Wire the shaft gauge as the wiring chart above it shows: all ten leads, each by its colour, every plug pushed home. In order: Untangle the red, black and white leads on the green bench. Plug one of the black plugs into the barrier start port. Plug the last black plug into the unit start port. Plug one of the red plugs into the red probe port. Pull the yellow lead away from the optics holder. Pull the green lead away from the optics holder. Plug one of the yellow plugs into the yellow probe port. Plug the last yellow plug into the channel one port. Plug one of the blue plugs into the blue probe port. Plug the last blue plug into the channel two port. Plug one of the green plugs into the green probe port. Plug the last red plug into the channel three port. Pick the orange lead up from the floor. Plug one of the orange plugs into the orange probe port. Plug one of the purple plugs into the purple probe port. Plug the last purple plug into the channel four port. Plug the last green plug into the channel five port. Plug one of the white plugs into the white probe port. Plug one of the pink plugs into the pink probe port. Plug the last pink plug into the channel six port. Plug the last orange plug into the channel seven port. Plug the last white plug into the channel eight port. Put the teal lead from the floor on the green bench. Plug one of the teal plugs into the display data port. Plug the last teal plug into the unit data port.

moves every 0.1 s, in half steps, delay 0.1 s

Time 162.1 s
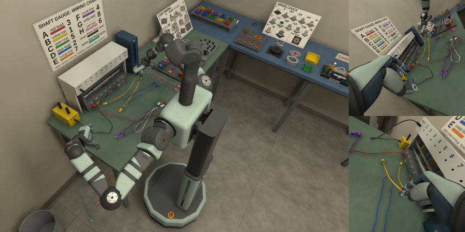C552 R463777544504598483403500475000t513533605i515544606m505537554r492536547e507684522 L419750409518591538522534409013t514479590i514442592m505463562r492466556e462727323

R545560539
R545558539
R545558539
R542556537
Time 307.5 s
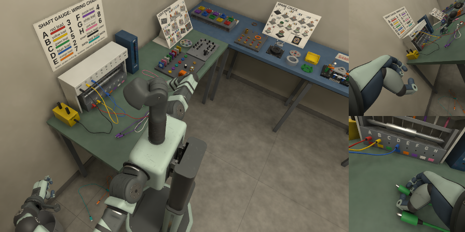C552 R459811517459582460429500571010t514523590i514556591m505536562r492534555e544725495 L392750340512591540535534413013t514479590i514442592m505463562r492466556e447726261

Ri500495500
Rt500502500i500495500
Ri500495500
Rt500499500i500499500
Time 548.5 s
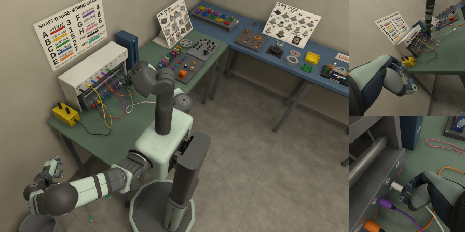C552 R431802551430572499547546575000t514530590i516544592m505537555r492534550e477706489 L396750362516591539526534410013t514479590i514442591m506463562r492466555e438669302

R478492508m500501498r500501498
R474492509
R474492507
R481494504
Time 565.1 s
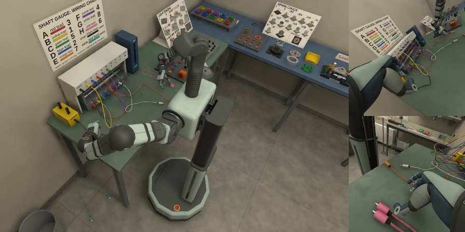C552 R509801559545585472447500415042t512502599i513576600m505537563r491534555e530715559 L428750414515591539528534410013t514479590i514442591m506463562r492466555e472669355

R505494517500508520500
R504494521499510524500
R504498519500510522500
R504510511499506514500
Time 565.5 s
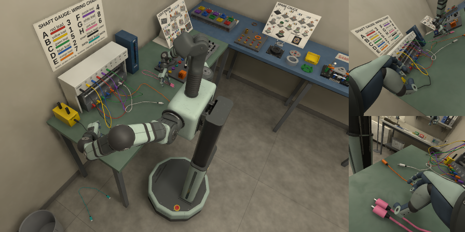C552 R509801562532590470443492418042t512502599i513576600m505537563r491534555e535715561 L428750414515591539528534410013t514479590i514442591m506463562r492466555e472669355

R504518503
R502522498
R500522498
R503520496
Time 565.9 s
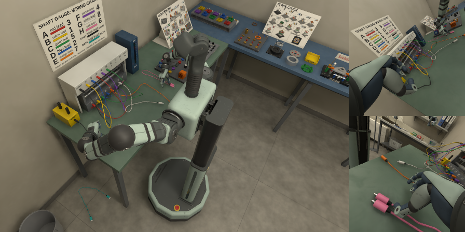C552 R509804563528591469442489419042t512502599i513576600m505537563r491534555e539719562 L428750414515591539528534410013t514479590i514442591m506463562r492466555e472669355

R503518494
R500512488
R498506481
R499502473
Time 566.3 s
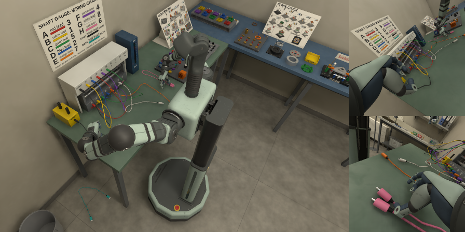C552 R509807562528591469442490419042t513502599i513576600m505537563r491534555e537721561 L428750414515591539528534410013t514479590i514442591m506463562r492466555e472669355

R504502470
R508502469
R510502467
R509500465
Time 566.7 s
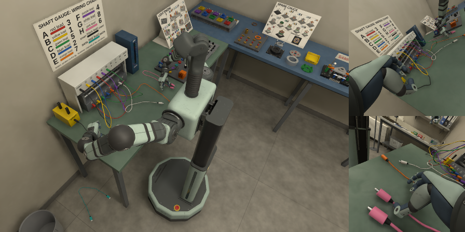C552 R510808556528591469443490419042t513502599i513576600m505537563r491534555e533717560 L428750414515591539528534410013t514479590i514442591m506463562r492466555e472669355

R505500466
R500502469t499501500
R497502473
hold
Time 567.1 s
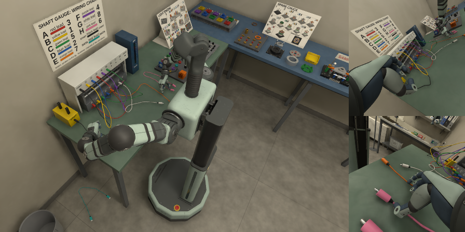C552 R509808550528591469443490419042t514502599i513576600m505537563r491534555e528713558 L428750414515591539528534410013t514479590i514442591m506463562r492466555e472669355

R502500492
Rt498501500
hold
hold
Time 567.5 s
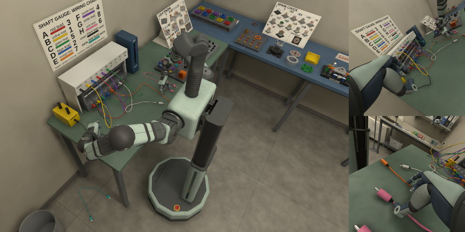C552 R509808550528591469443490419041t513502599i513576600m505537563r491534555e528713558 L428750414515591539528534410013t514479590i514442591m506463562r492466555e472669355

R501492496t499503496i500497496
R500482498t500506493i500493492
R502472502500500498500t500509493i500491493
R502470509499498494500t501510495i501491496
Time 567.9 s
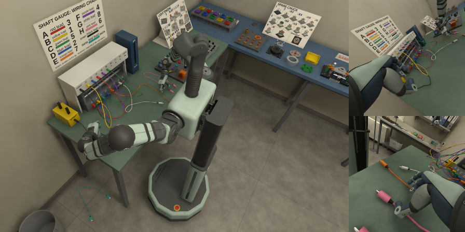C552 R509805550528591469442490419032t513508593i513569593m505537563r491534555e528710558 L428750414515591539528534410013t514479590i514442591m506463562r492466555e472669355

R500478520500494488500t501510498i501490499
R499488535500492482500t501505499i501495500
R500494541500490478500t500503500i500495500
R501498535502492480500i500497500
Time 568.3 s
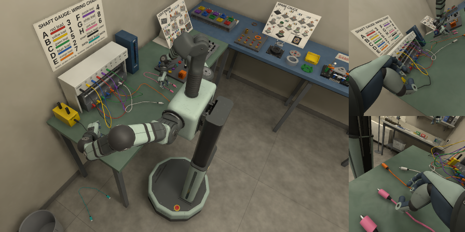C552 R509801556540587471446497416019t514517591i514560592m505537563r491534555e530713559 L428750414515591539528534410013t514479590i514442591m506463562r492466555e472669355

R502498519
R503498505501498496500t500502500
R502498498t500500499i500498499m500500499
Rt501503499i501496499m500500498r500500499
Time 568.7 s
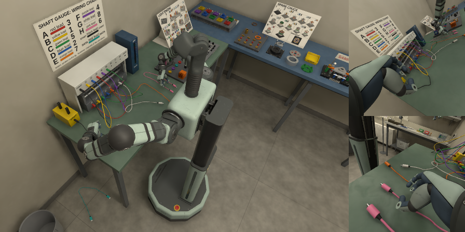C552 R510801559545585473448500415016t513519591i514558591m505537563r491534555e530715559 L428750414515591539528534410013t514479590i514442591m506463562r492466555e472669355

R503500496t501502500i500500501m500500499r501500500
R516506489500506502500i500499500
R531512479501514504500i499502500m500500501r500500501
R544516472503520505500i500501500
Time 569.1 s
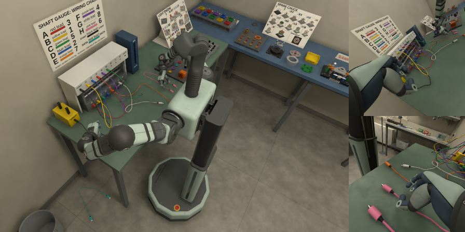C552 R511802557544585471445500416013t514521590i514556591m505536561r492534555e530715559 L428750414515591539528534410013t514479590i514442591m506463562r492466555e472669355

R547520468504520503500
R538524475504514503500
R521528486502508502500
R509526494
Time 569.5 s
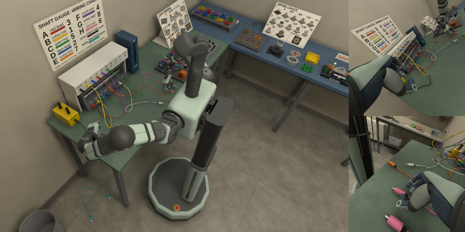C552 R519808552538587468436500424013t514521591i514558592m505537562r491534556e529712558 L428750414515591539528534410013t514479590i514442591m506463562r492466555e472669355

R505522497
R505512497
hold
hold
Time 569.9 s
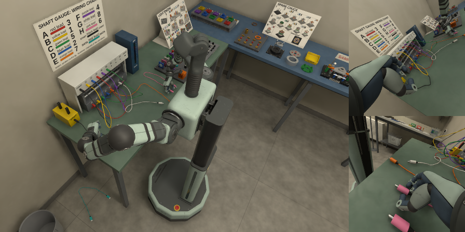C552 R520811552538587468435500424013t514521590i514557591m505536562r491534556e529714559 L428750414515591539528534410013t514479590i514442591m506463562r492466555e472669355

hold
hold
hold
hold
